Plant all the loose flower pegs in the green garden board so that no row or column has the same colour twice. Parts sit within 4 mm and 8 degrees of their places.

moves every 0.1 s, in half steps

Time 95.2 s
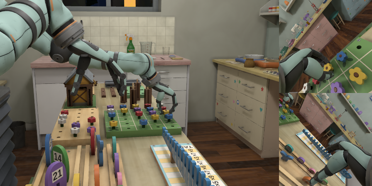C513 R476534402500600500599500515081t513490603i518589604m503590605e437513329 L523577512498600500402498479021t513478604i520444605m505444605e428520512

hold
L497498500t500497499i500501499m500502499
L496500499t501500500i500500501m500501500
Lt501501500i500499500m500499500
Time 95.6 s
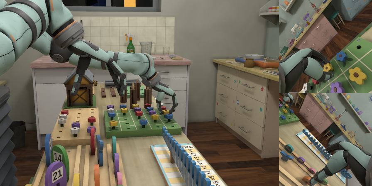C513 R476534402500600500599500515081t513490603i518589604m503590605e437513329 L523577511498600500402498479022t512478604i520444605m505444605e428520512

L497498500t500502500i500498500m500498500
L497496500t500502500i500497500m500497500
L497492500t500503500i500496500m500497500
L497484500t500505500i500495500m500495500
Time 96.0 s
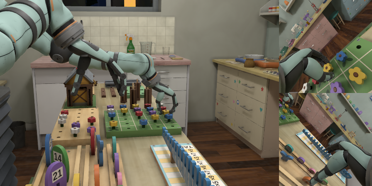C513 R476534402500600500599500515081t513490603i518589604m503590605e437513329 L523577512498600500402498479027t513481604i520441605m505441605e428520512

L494476498i500496500
L485466494500498500500i500497500
L472460488
L447470478500498500500e459536527
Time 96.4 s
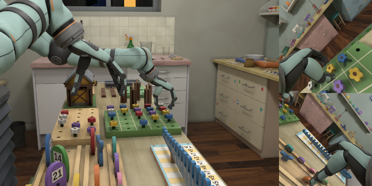C513 R476534402500600500599500515081t513490603i518589604m503590605e437513329 L520571510498600501403498478035t513485604i520437605m505437605e425523516

L422486465500496500500e442552528
L409496459498496499500
L407498455498496499500
L407498455500496500500
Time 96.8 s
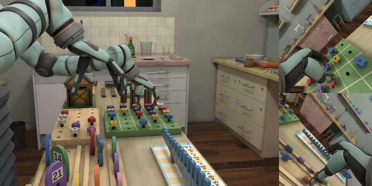C513 R476534402500600500599500515081t513490603i518589604m503590605e437513329 L502569501499600500403499475035t513485604i520437605m505437605e410536520

L407498455499494502500
L407500455499494502500
L406500456
L406498454500496500500
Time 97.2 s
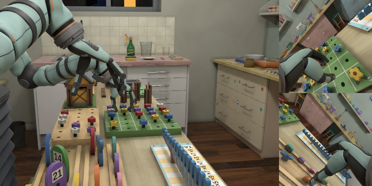C513 R476534402500600500599500515081t513490603i518589604m503590605e437513329 L484569493500600500404500472035t513485604i520437605m505437605e395546517

L406498454500494500500e438532474
L407500455e438526474
L407500455499496502500e434524469
L409500456499494502500e434522466
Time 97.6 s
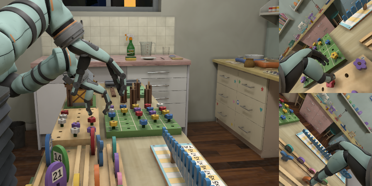C513 R476534402500600500599500515081t513490603i518589604m503590605e437513329 L461569482500600500405500468035t513485604i520437605m505437605e380553511

L414504459e436518470
L436518470500498500500e449508486
L462532481500498500500e467502502
L481532492e484498509
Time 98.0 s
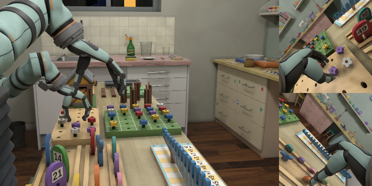C513 R476534402500600500599500515081t513490603i518589604m503590605e437513329 L448573475501600500406501465035t513485604i520437605m505437605e368555508

L494522498e494498508
L497510500e500498503
Le502500501
hold
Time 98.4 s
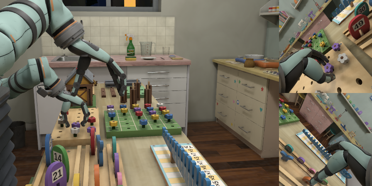C513 R476534402500600500599500515081t513490603i518589604m503590605e437513329 L447577475500600500406500465035t513485604i520437605m505437605e367555510

hold
L500498500t500497500i500503500m500503500
L500500500t500491500i500508500m500508500
Lt500488500i500512500m500512500
Lt500497500i500501500m500501500
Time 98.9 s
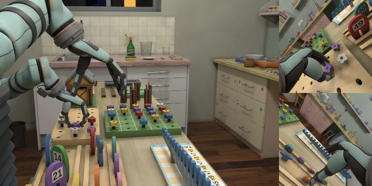C513 R476534402500600500599500515081t513490603i518589604m503590605e437513329 L447577475500600500406500465026t513480604i520442605m505442605e367555510

Lt500495499i500502499m500502499
L497496500t501490497i499502498m500503497
L497488500i499504499m500505498
L499478502t501491498i499505499m500506498
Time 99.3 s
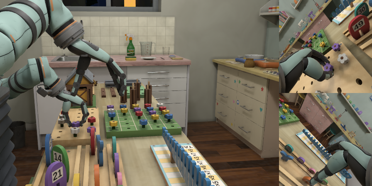C513 R476534402500600500599500515081t513490603i518589604m503590605e437513329 L447576475500600500406500465020t513476604i520444605m505443605e367555509

L500460500i500505499
L503444502500502500500e519502477
L527442514500512500500t500491498
L553450525502522501500
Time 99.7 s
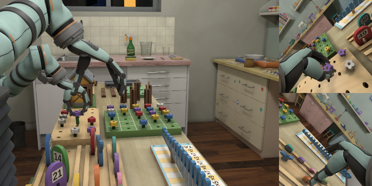C513 R476534401500600500599500515081t513490603i518589604m503590605e437513329 L450566476500600500405500469020t513477604i520445605m505444605e372555506

L574470534502530501500
L588488542500534500500e572466572
L591496544498534499500e570456578
L590498546498534499500
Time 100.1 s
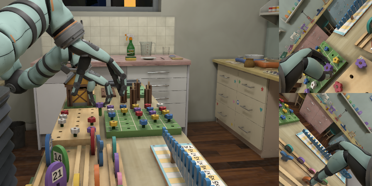C513 R476534402500600500599500515081t513490603i518589604m503590605e437513329 L466562483499600500400499490020t513477604i520445605m505444605e388548518

L588500545500534497500
L582504540500532497500
L560522530498524499500
L535538520498514499500
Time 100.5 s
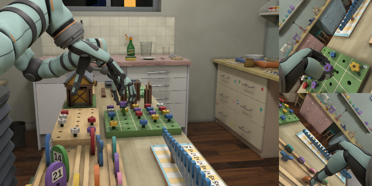C513 R476534402500600500599500515081t513490603i518589604m503590605e437513329 L485563492499600500401499515020t513477604i520445605m505444605e399540527

L513534509501506498500
L500522503501502498500
L497510500
L497502500
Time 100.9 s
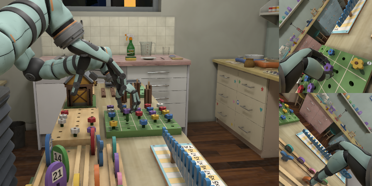C513 R476534402500600500599500515081t513490603i518589604m503590605e437513329 L488570494500600500402500520020t513477604i520445605m505444605e398540527

hold
hold
L497502500
L497508500
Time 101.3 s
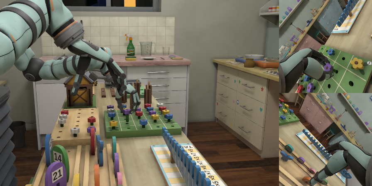C513 R476534402500600500599500515081t513490603i518589604m503590605e437513329 L488571494500600500402500519020t513477604i520445605m505444605e398540527

L497514500
L496520499500502500500
L496520499
L497518500
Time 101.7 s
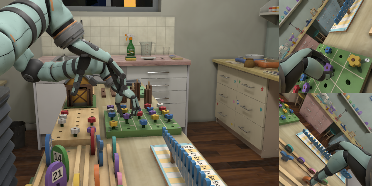C513 R476534402500600500599500515081t513490603i518589604m503590605e437513329 L487575494499600500402499520020t513477604i520445605m505444605e397541526

hold
L500500500
hold
hold
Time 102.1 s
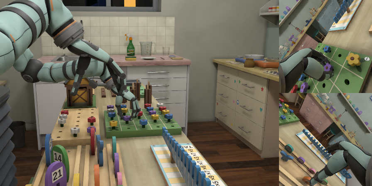C513 R476534402500600500599500515081t513490603i518589604m503590605e437513329 L487577494500600500402500520020t513477604i520445605m505444605e397541526

Lt500493498i499503499m500503499
L497500500t500498500i500501500m500501500
Lt500501500i500499500m500499500
Lt500501500i500498500m500499500
L498498499t500502500i500498500m500498500
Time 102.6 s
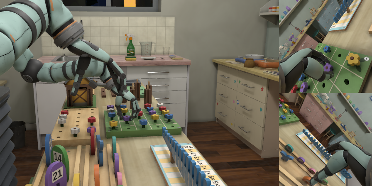C513 R476534402500600500599500515081t513490603i518589604m503590605e437513329 L487577494500600500402500520022t513478604i520444605m505443605e397541526

L498492499t500502500i500497500m500497500
L500484500t500506500i500495500m500495500
L497476500i500495500
L482466497500496500500
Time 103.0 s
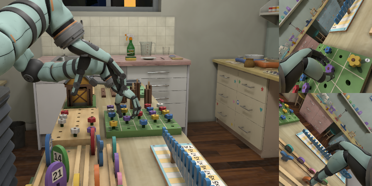C513 R476534402500600500599500515081t513490603i518589604m503590605e437513329 L488575494500600500402500520030t512482604i520440605m505439605e397541526

L465462495500492500500
L437472493500486500500
L410488489500480500500
L401496485500478500500
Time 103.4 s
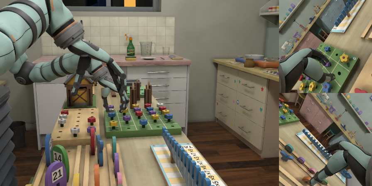C513 R476534402500600500599500515081t513490603i518589604m503590605e437513329 L474569492500600500400500510035t512484604i520437605m505437605e387544527

L404502484500478500500
L425518489500482500500
L452532491500488500500
L476530496
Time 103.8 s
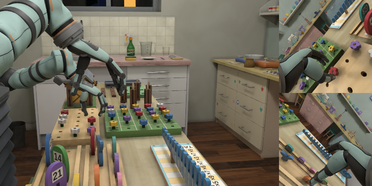C513 R476534402500600500599500515081t513490603i518589604m503590605e437513329 L458573489501600500400501496035t512485604i520437605m505437605e372549524

L493522500
L497512500
hold
hold
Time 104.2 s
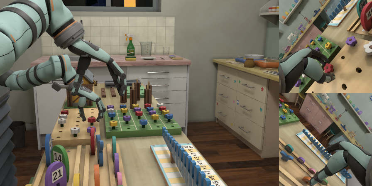C513 R476534402500600500599500515081t513490603i518589604m503590605e437513329 L457577489500600500400500496035t512485604i520437605m505437605e370550524

hold
hold
L500498500t500494500i500505500m500505500
L500500500t500488500i500510500m500511500
Lt500488500i500511500m500511500
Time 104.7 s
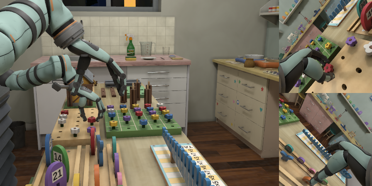C513 R476534402500600500599500515081t513490603i518589604m503590605e437513329 L458577489500600500400500496026t512480604i520441605m505441605e371550524

Lt500497500i499500500m500501500
Lt501494498i499500499m500501498
L497496500t501489497i499502499m500502498
L497486500t501490497m500504498
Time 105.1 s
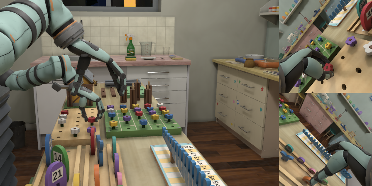C513 R476534402500600500599500515081t513490603i518589604m503590605e437513329 L457577489500600500400500496021t513476604i520443605m505443605e371550524

L500474500i500506499m500506499
L501454498500502500500
L508438499502506501500t500491498i499506499
L535442492502518501500i499505499m500505498
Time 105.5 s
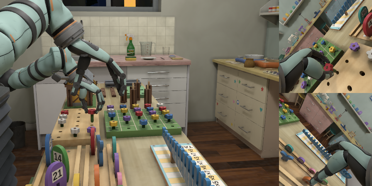C513 R476534402500600500599500515081t513490603i518589604m503590605e437513329 L458568489500600500400500498020t513476604i520444605m505444605e375549523

L562456485500528500500
L577474481500534500500
L583490480500538500500
L583498480498538499500
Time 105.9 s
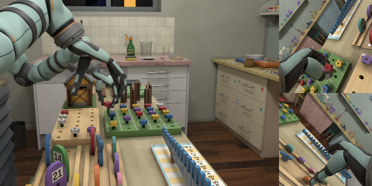C513 R476534402500600500599500515081t513490603i518589604m503590605e437513329 L475562485499600501403499523020t513477604i520444605m505444605e393543525

L579504482498536499500
L562522485498528499500
L541536490498520499500
L518534495500512497500
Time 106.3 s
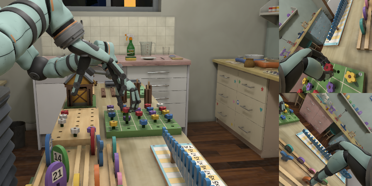C513 R476534402500600500599500515081t513490603i518589604m503590605e437513329 L488566482499600500410499543020t513477604i520444605m505444605e404538523

L503526500
L497514500
L497502500500500500500
hold
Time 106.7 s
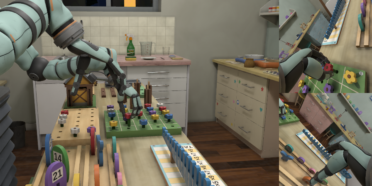C513 R476534402500600500599500515081t513490603i518589604m503590605e437513329 L490571481500600500411500546020t513477604i520444605m505444605e404539523

hold
L498500499500502500500
L496506499500504500500
L496514499500506500500
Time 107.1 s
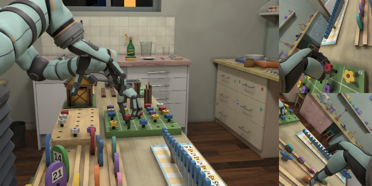C513 R476534402500600500599500515081t513490603i518589604m503590605e437513329 L489572481500600500412500548020t513477604i520444605m505444605e404539523

L497520500500508500500
L497520500500506500500
L497516500500504500500
L497508500
